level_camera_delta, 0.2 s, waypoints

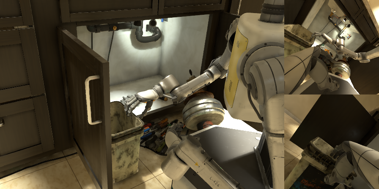R -9 642 1000, -45 87 -20, -76 -49 -43, 69, tips 12 8 134, 25 93 136, 6 94 136, -11 94 132. L 208 586 794, 73 24 64, 65 2 -76, 71, tips 11 -7 134, 25 -94 135, 6 -95 135, -11 -95 131. Base. Camera 820, 2 47 88, 100 -4 0

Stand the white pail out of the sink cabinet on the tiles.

R513470506500500500499t500500500i500500500m500500500r500500500 L500500500t500500500i500500500m500500500r500500500
